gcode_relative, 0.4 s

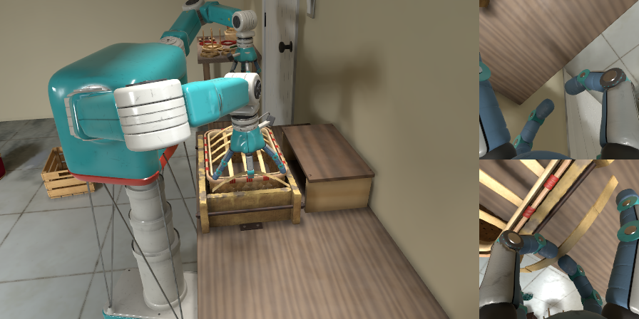R 379 -205 175, 7 1 -100, 18 -98 0, 6, tips 0 -11 110, 78 0 121, 0 8 110, -85 0 118. L 296 385 226, 0 0 -100, -97 -25 0, 21, tips 0 17 111, 96 0 109, 0 -17 111, -96 0 109. Base. Camera 467 -929 628, -14 86 -49, 99 14 -3

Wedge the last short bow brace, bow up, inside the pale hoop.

T1 G91 G1 X-20.6 Y73.1 Z30.7 A-0.5 B2.8 C2.2 S0.0
T2 G91 G1 X0.0 Y0.0 Z0.0 A0.0 B0.0 C0.0 S21.3
